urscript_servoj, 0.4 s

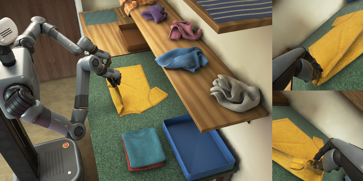R joints 36 13 -32 121 6 -112 46, 533 -52 137, 3 1 -100, 100 -1 3, 0, tips 14 41 124, 24 53 126, 6 45 64, -14 42 56. L joints 40 87 -54 132 44 -56 66, 537 230 57, 2 -1 -100, -100 10 -2, 0, tips 14 -42 124, 24 -50 125, 6 -52 125, -13 -47 121. Torso joints 509. Base. Camera 345 -1099 1070, 21 70 -68, 95 -30 -2
servoj([0.6202, 0.2339, -0.5560, 2.1118, 0.1081, -1.9586, 0.7962]) # right
rq_move(255) # right
set_thumb([0.014, 0.041, 0.124]) # right
set_index([0.024, 0.053, 0.126]) # right
set_middle([0.006, 0.045, 0.064]) # right
set_ring([-0.014, 0.042, 0.056]) # right
servoj([0.6930, 1.5134, -0.9414, 2.3124, 0.7754, -0.9779, 1.1451]) # left
rq_move(255) # left
set_thumb([0.014, -0.042, 0.124]) # left
set_index([0.024, -0.050, 0.125]) # left
set_middle([0.006, -0.052, 0.125]) # left
set_ring([-0.013, -0.047, 0.121]) # left
set_torso([0.509])
set_base([0.000, 0.000, 0.0000])

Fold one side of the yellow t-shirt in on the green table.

servoj([0.6201, 0.2664, -0.5854, 2.1916, 0.1403, -2.0062, 0.8233]) # right
set_thumb([0.018, 0.053, 0.120]) # right
set_index([0.023, 0.039, 0.120]) # right
set_middle([0.006, 0.044, 0.064]) # right
set_ring([-0.013, 0.042, 0.057]) # right
servoj([0.6800, 1.5445, -0.9328, 2.3442, 0.7768, -0.9723, 1.1585]) # left
set_thumb([0.022, -0.076, 0.106]) # left
set_index([0.022, -0.028, 0.114]) # left
set_middle([0.006, -0.040, 0.119]) # left
set_ring([-0.012, -0.047, 0.121]) # left
set_base([0.000, 0.000, 0.0002])
